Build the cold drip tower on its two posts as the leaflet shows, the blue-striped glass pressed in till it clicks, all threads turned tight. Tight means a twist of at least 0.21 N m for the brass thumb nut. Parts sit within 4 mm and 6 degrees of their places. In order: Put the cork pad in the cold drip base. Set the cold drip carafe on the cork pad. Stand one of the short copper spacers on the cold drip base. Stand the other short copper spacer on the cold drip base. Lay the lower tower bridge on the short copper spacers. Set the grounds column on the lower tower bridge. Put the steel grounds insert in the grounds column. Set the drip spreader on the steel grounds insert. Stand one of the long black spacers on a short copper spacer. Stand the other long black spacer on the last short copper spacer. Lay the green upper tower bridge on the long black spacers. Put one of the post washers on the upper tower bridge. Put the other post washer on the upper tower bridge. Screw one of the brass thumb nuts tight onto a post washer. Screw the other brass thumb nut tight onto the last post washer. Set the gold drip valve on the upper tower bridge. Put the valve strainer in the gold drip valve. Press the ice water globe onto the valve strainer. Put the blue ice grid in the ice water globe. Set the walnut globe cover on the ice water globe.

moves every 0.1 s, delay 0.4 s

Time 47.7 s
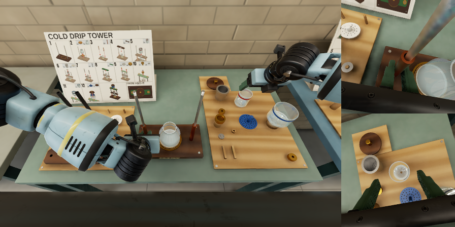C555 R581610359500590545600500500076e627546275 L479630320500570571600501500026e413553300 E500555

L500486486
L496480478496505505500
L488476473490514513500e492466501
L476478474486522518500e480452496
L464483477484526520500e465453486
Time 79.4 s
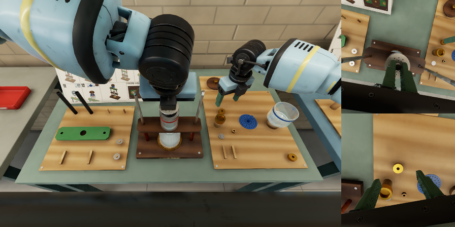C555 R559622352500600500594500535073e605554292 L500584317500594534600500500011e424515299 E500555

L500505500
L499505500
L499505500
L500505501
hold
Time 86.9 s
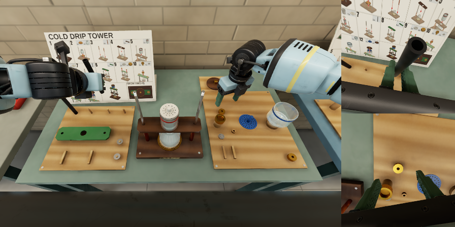C555 R559623352500600500594500535073e605554292 L445590348500571571600500500014e378528279 E500555

L544475486
L544475485
L543476484
L544476484e541480511
L545478483e544480509
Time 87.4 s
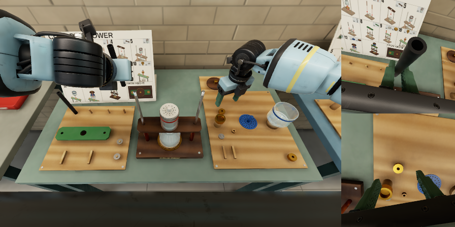C555 R559623352500600500594500535073e605554293 L471574340500570571600500500014e396518290 E500555

L545479481e546484507
L545481481e546484504
L545485481
L546489481
L544494482
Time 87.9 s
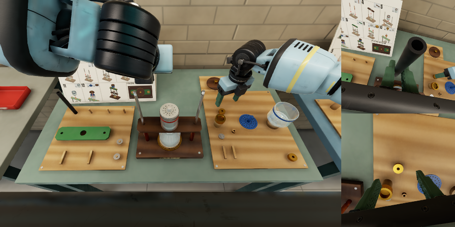C555 R559623352500600500594500535073e605554292 L493563332499571571600500501014e419509296 E500555

L534498486
L523500491
L511501496
hold
hold
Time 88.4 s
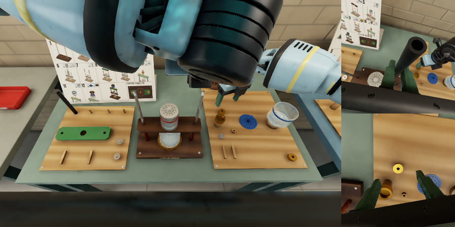C555 R559623352500600500594500535073e605554292 L517557321499571571600500501014e443505297 E500555

hold
hold
L500501500
L500503500
L500505499
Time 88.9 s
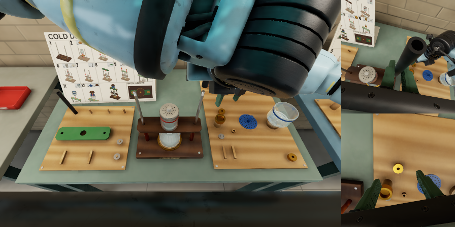C555 R559623352500600500594500535073e605554292 L521557320500571571600500500014e446506296 E500555

L500505499
L500505500
L500505500
L500505500
L500505499
L500505499
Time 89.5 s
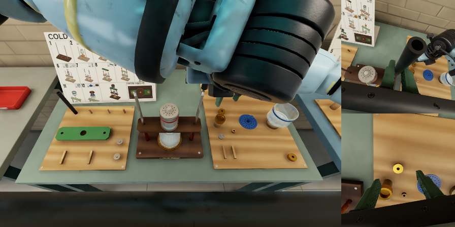C555 R559623352500600500594500535073e605554292 L521559319500570571600500500014e446507297 E500555

L500505500500500501500
L500505500
L500505500
L500505500
L500505500
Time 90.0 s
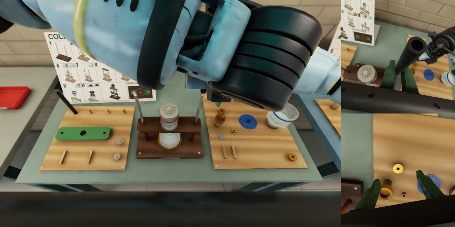C555 R559623352500600500594500535073e605554292 L521562319499571571600500500014e447508298 E500555

L500505500
L500505500
L500504499
hold
L500500500
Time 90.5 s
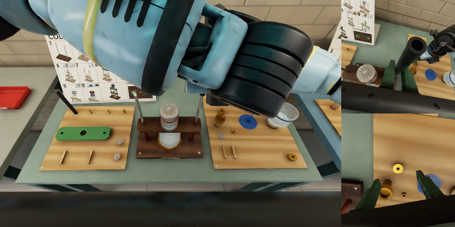C555 R559623352500600500594500535073e605554292 L521565319499571571600501500014e447510298 E500555

hold
hold
L500506500
L500517500
L500529500
L500538500
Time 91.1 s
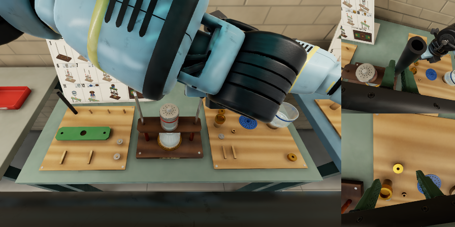C555 R559623352500600500594500535073e605554292 L521566319499571571600501500014e448510298 E500555

L500543500
L500545500
L500542500
L500536500
L500527499
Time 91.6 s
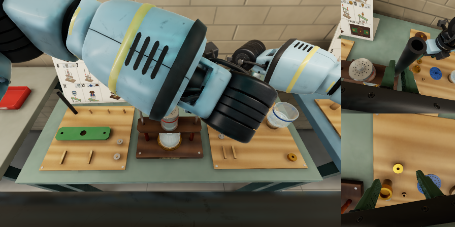C555 R559623352500600500594500535073e605554292 L521582319499571571600501500014e450520301 E500555

L500517499
L500509500
hold
hold
hold
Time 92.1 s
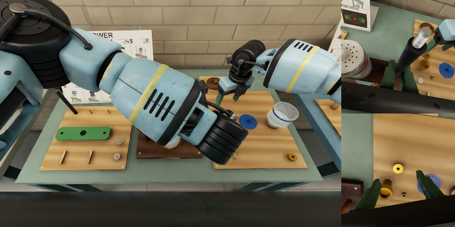C555 R559623352500600500594500535073e605554292 L522600319499570571600501500014e453531302 E500555

L500500500
hold
hold
hold
L500500500500500500523
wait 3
L500497497
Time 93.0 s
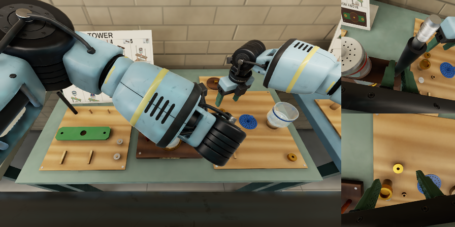C555 R559623352500600500594500535073e605554292 L522600319499570571600501500018e453532302 E500555

L500490489
L497486480
L490491470
L480500466e498498500
L471511467e493503502
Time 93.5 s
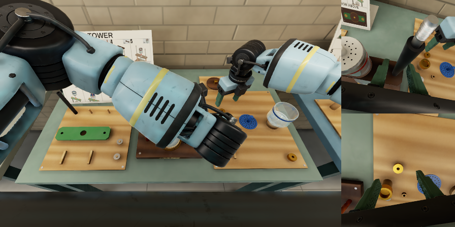C555 R559623352500600500594500535073e605554292 L521598317499570571600501500037e453531302 E500555

L464519471e489510503
L459523478499499500500e482513504
L456524485e477511504
L454523493e471509503
L453521500e465506502
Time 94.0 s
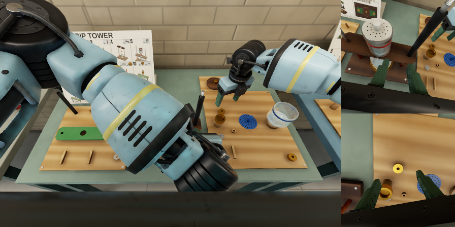C555 R559623352500600500594500535073e605554293 L509600300500570571600501500037e450532303 E500555

L453520506e460502500
L454517513e453498497
L455514519e441503492
L455512522e427510485
L456510526e422515475
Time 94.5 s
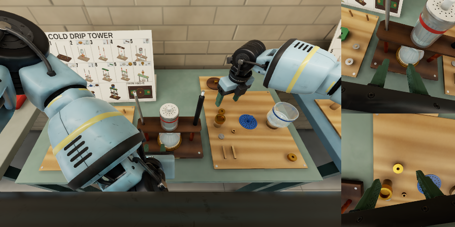C555 R559623352500600500594500535073e605554292 L484612298499571571600501501037e433536304 E500555

L457506529e424513466
L458505530500500500500e430513459
L458503531e439511455
L458502531e449511454
L457500530e456510453
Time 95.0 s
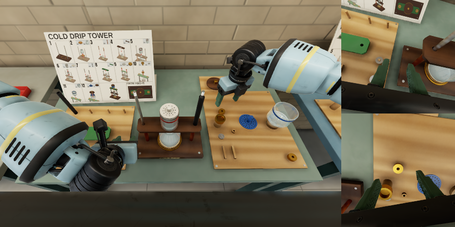C555 R559623352500600500594500535073e605554292 L460618311499571570600501501037e396541293 E500555

L456501528
L455501526
L454500524
L452500521
L451501517
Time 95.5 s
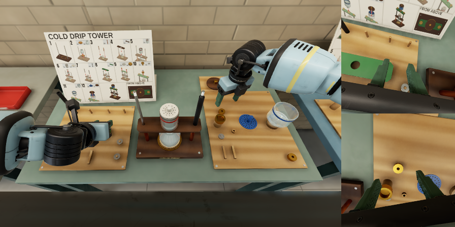C555 R559623352500600500594500535073e605554293 L436620328499571570600501501037e370546269 E500555

L451502514
L452503511
L457503508
L467503505
L479502503
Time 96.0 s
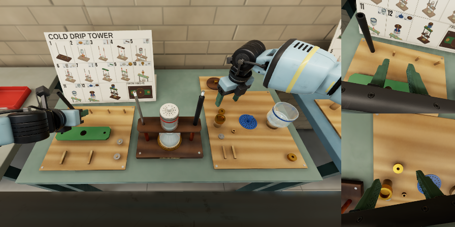C555 R559623352500600500594500535073e605554292 L410620339499571570600500501037e361544253 E500555

L491500502
hold
L500500500500500500500
hold
hold
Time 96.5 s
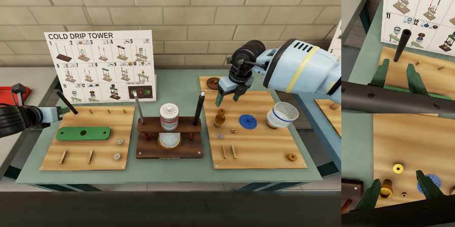C555 R559623352500600500594500535073e605554292 L395621341499571570600500501037e358543246 E500555

L500506506
L500512513
L500516518501500500500
L500517519
L500516516
L500514514
L500511512
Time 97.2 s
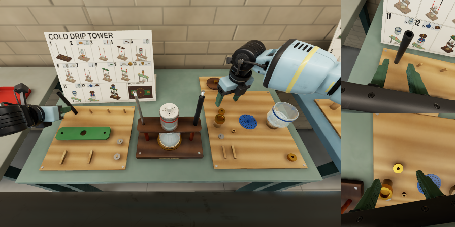C555 R559623352500600500594500535073e605554293 L394625345499571570600500501037e360545251 E500555

L500508509
L500505505
hold
hold
hold
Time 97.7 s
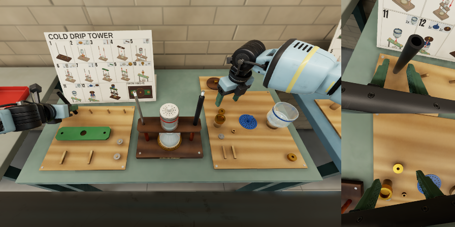C555 R559623352500600500594500535073e605554292 L395632353499571571600500501037e364549259 E500555

hold
L500500500500500500463
hold
hold
hold
L499498500
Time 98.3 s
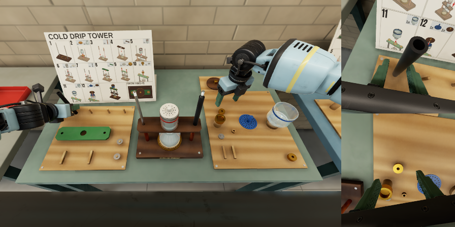C555 R559623352500600500594500535073e605554292 L395633354499571571600500501036e364549260 E500555

L499487500
L500475499e496485495
L503465498500500500500e495479493
L508459497e494484489
L518457493e494491487
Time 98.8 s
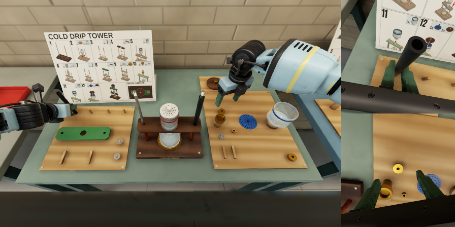C555 R559623352500600500594500535073e605554292 L395632354500571571600500500014e364548259 E500555

L527458490
L533461488
L537463486
L539466486
L540468485e506488512
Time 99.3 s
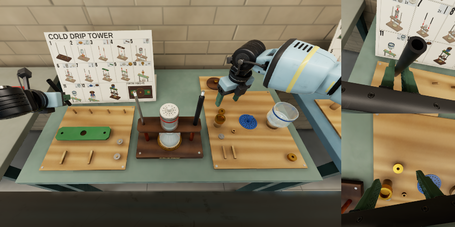C555 R559623352500600500594500535073e605554293 L400612352500571571600500500014e361540253 E500555

L540469485e507484515
L541470484
L541471483
L541468484
L540470484
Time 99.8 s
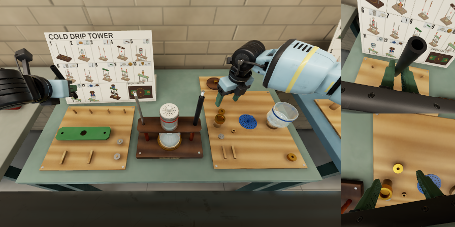C555 R559623352500600500594500535073e605554293 L421593344500570571600500500014e363534258 E500555

L540469484e522477525
L540470483e526473525
L540470483e529471524
L541471483
L541472482
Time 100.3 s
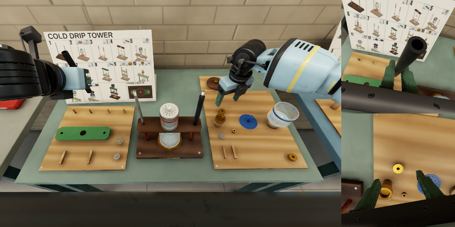C555 R559622352500600500594500535073e605554292 L445573333499571571600500501014e372524270 E500555

L542477482
L541484482e541477519
L533491486e535482514
L523497491e524490510
L511500496
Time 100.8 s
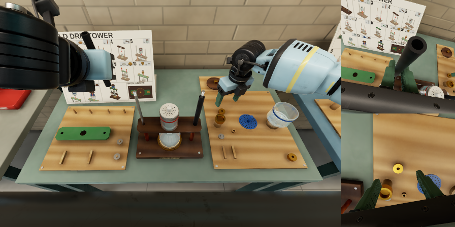C555 R559623352500600500594500535073e605554292 L465559324499571571600500501014e391510283 E500555

L503501499
hold
hold
hold
L501502500
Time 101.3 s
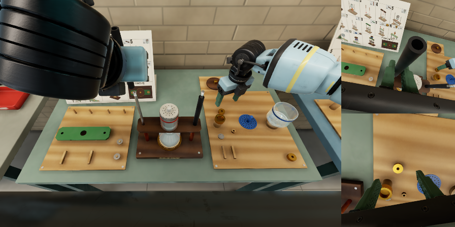C555 R559623352500600500594500535073e605554293 L478557319499571571600500501014e402505288 E500555

L501504501
L501505501
L501506501
L501506500
L501505500
L500505500
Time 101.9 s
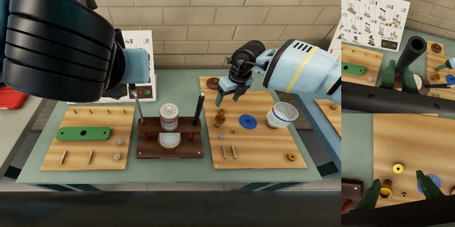C555 R559623352500600500594500535073e605554293 L479558319499571571600500501014e403506288 E500555

L500505500
L500505500
L500505500
L500505500
L500505500
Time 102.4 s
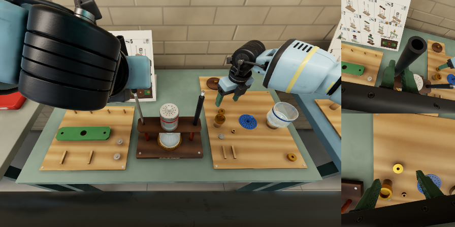C555 R559623352500600500594500535073e605554293 L479561319499571571600500501014e403507290 E500555

L500506500
L500505500
L500505500
L500505500
hold
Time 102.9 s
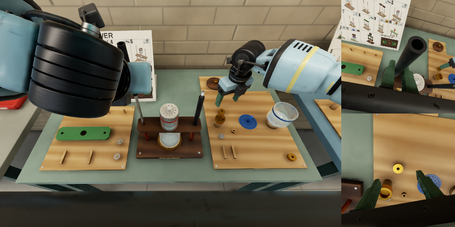C555 R559623352500600500594500535073e605554293 L479564319499571571600500501014e404509291 E500555

hold
hold
L500506500
L500517500
L500529500
L500538501
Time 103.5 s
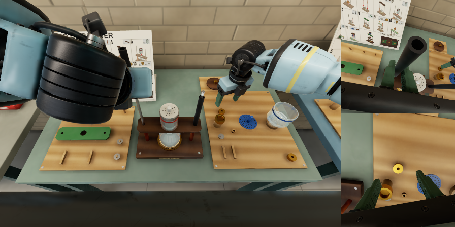C555 R559623352500600500594500535073e605554293 L479566319499571571600500501014e404510291 E500555

L500543500
L500544500
L500541500
L500536500
L499527500
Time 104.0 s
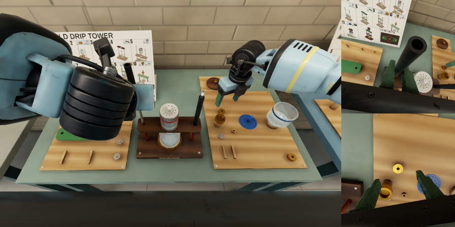C555 R559623352500600500594500535073e605554293 L479580320499571571600500501014e406521296 E500555

L499517500
L500509500
L500504500500500500500
hold
hold
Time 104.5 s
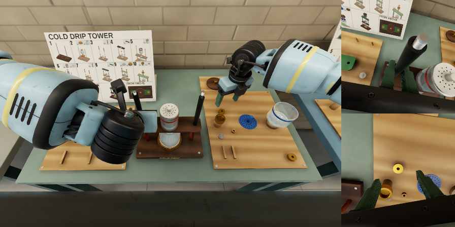C555 R559623352500600500594500535073e605554293 L479599319499570571600500500014e408534299 E500555

L500500500500500501540
L500500500500500501540
L500500500500500500540
L500500500500500500537
hold
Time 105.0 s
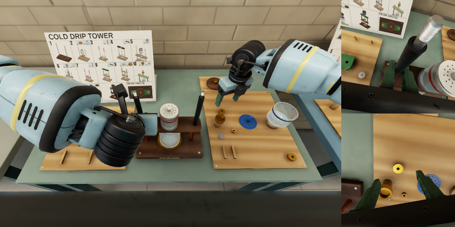C555 R559623352500600500594500535073e605554293 L479600319499570571600501500017e409535299 E500555

hold
hold
hold
hold
hold
